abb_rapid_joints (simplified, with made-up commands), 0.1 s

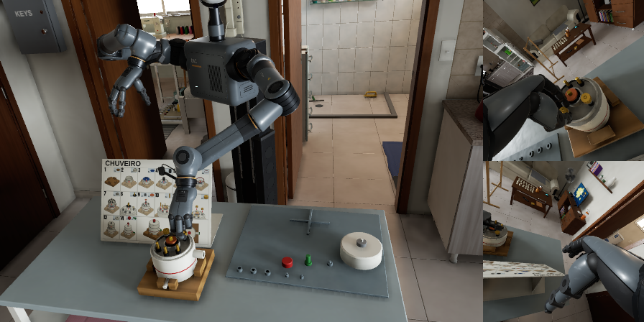R joints 93 48 -59 103 -111 94 -108, 504 24 1291, 0 0 -100, 100 0 0, 96, tips 17 -13 122, 29 106 123, 6 107 125, -18 107 121. L joints 54 73 -79 99 38 -58 96, 632 362 998, 1 -1 -100, -83 -56 0, 14, tips 18 -32 123, 25 -60 124, 6 -66 125, -13 -41 58. Torso joints 803. Camera 1138 1143 1717, -63 -62 -48, -67 74 -8
T_ROB_R: MoveAbsJ [92.7,47.6,-58.8,103.4,-111.1,94.4,-107.8], v10, fine, tool0;
T_ROB_R: g_MoveTo 96.0;
T_ROB_R: Set_thumb [16.9,-12.6,122.0];
T_ROB_R: Set_index [29.1,106.0,123.5];
T_ROB_R: Set_middle [5.6,106.9,124.6];
T_ROB_R: Set_ring [-18.0,106.8,121.1];
T_ROB_L: MoveAbsJ [53.8,72.8,-79.5,98.8,37.6,-57.9,95.5], v10, fine, tool0;
T_ROB_L: g_MoveTo 14.0;
T_ROB_L: Set_thumb [17.7,-32.5,123.2];
T_ROB_L: Set_index [24.7,-60.0,123.9];
T_ROB_L: Set_middle [5.6,-66.0,125.2];
T_ROB_L: Set_ring [-13.4,-40.9,57.8];
Set_torso [802.7];

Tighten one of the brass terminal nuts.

T_ROB_R: MoveAbsJ [92.5,47.6,-59.0,103.5,-111.3,94.2,-107.7], v10, fine, tool0;
T_ROB_L: MoveAbsJ [55.4,63.0,-76.5,91.5,42.4,-79.4,114.6], v400, fine, tool0;
T_ROB_L: g_MoveTo 15.3;
T_ROB_L: Set_thumb [17.7,-32.2,123.2];
T_ROB_L: Set_index [24.6,-61.1,123.9];
T_ROB_L: Set_middle [5.6,-65.7,125.0];
T_ROB_L: Set_ring [-13.2,-41.2,57.2];
Set_torso [805.2];
